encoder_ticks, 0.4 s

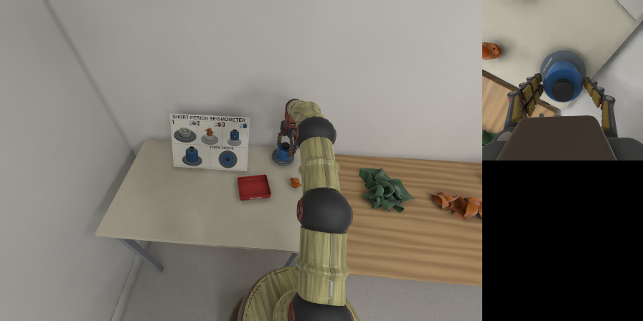R joints 21 57 15 48 0 60 -128, 776 -289 82, 0 0 -100, 96 29 0, 91. Torso joints 305. Base. Camera 57 167 943, 62 -17 -76, -27 -96 0
2290,2700,2216,2594,2049,2726,592,91,305,0,0,2048

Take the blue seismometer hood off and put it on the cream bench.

2290,2702,2214,2591,2049,2728,712,91,305,0,0,2048
